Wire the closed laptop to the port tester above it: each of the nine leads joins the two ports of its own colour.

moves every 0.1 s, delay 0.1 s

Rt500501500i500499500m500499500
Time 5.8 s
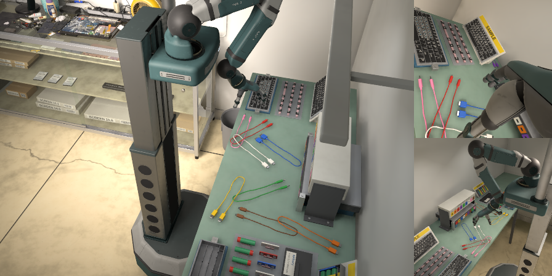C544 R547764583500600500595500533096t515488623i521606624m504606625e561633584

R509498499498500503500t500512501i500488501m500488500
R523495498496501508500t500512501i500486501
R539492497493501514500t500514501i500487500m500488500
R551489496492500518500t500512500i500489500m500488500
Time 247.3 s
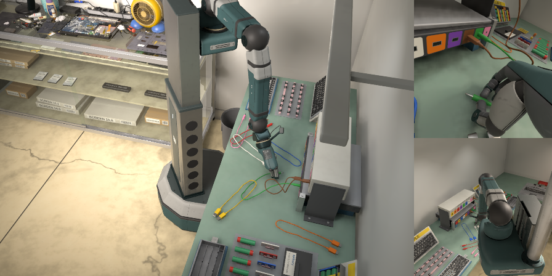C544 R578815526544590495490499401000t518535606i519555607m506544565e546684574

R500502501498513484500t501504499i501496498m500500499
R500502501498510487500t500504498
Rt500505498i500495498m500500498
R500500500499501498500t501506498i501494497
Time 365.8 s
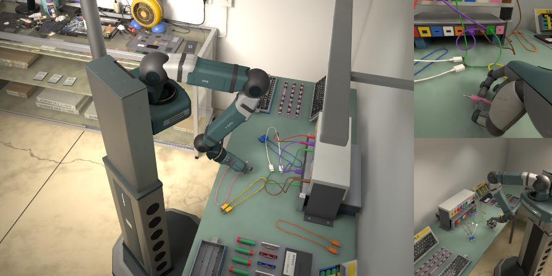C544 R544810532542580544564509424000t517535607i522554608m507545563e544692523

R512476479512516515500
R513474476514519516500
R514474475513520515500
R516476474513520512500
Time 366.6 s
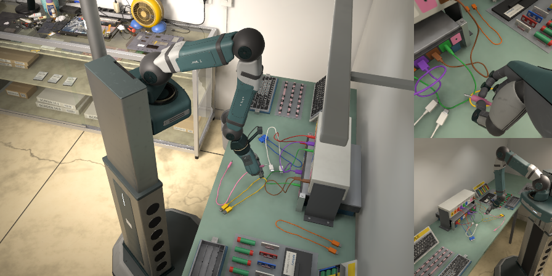C544 R558791513545575548508551414000t518535607i520554608m507545563e532651512

R528492480509520501500
R530499484508517500500
R530506487506515499500
R527510487505512499500
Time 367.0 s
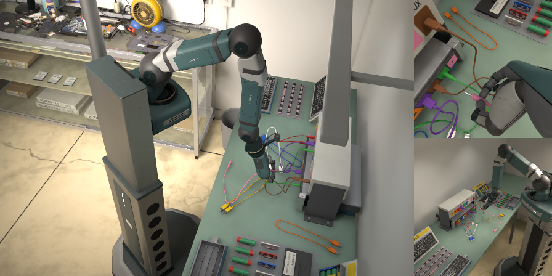C544 R572790506557569544486561422000t518536607i520554608m507545563e531650511

R522512484503509499500
R514512480501505500500t502509495i501491494
R507513479499502500500i501492495
R505513480t501505498i500495497
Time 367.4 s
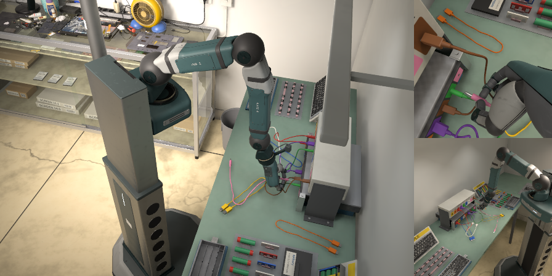C544 R579795499561568540479562425000t519536606i520554608m507545563e533656508

R504513484499500500500
R504512489t499505498
R503510492
R501506496500500500500
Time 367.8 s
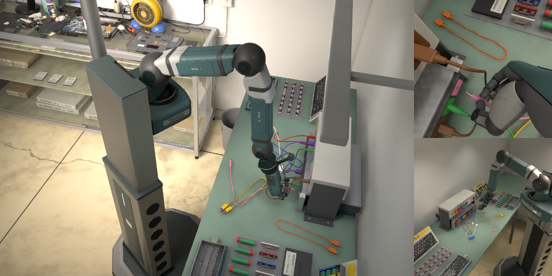C544 R581801494561569539479561424000t518535607i519554608m507545563e534662505

hold
hold
hold
hold
hold
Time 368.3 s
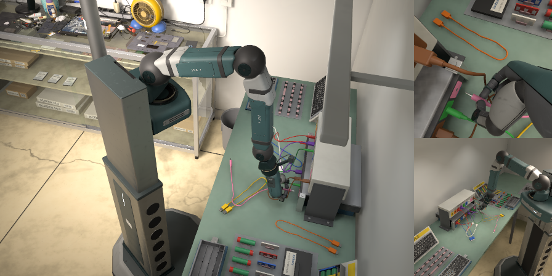C544 R581801493561569539479561424000t518535607i519554609m507545563e534662504

hold
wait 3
R501500499500498503500
R503500498501496506500
R507499497501496506500
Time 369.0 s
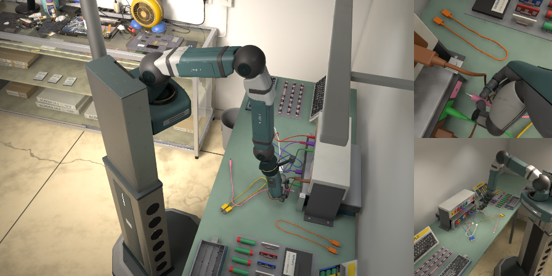C544 R581801493557571541478561424000t518536607i519554609m507545563e534662504

R509499497501496506500
R508499497
R506500498
R504500499
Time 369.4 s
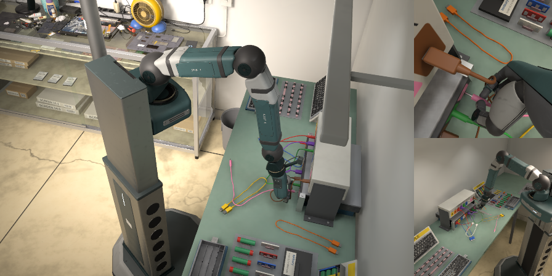C544 R584801492552574543478560423000t518536607i519554609m507545563e534662504

R504500499
hold
hold
hold
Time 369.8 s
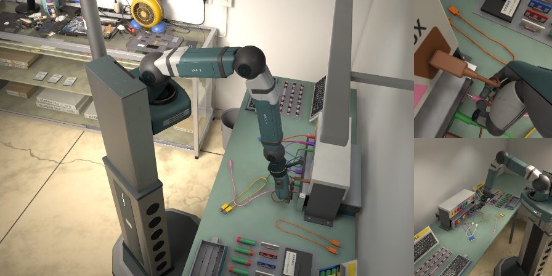C544 R585801492552574543478560423000t517536607i519555609m507545563e534663504

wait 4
R502500500
R503499500
R504499500
R504500499t501506497i501493496
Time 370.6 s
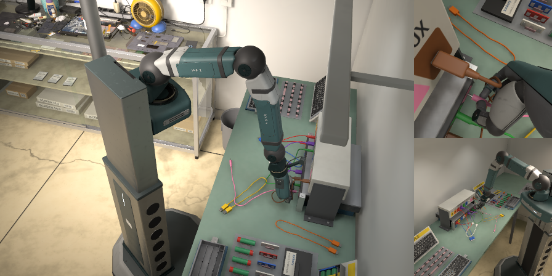C544 R586801492552574543478560423000t517536607i519555609m507545563e534663504

R503500499t501507497
Rt502508496i502492495
Rt502509495i502491494
R501500500500499500500t502510495i502490494
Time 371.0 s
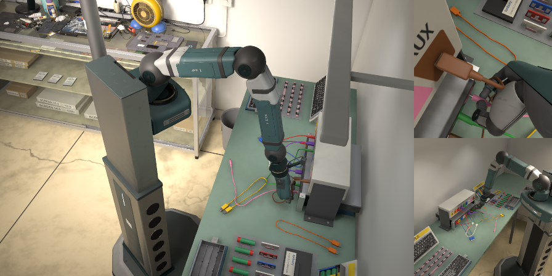C544 R586801492552574543478560423000t517536606i519555609m507545563e534663504

Rt502511494i502489493
hold
Rt502513493i503487492
R503500499t503520487i504481486m500500501
R505500499t504524484i506478482
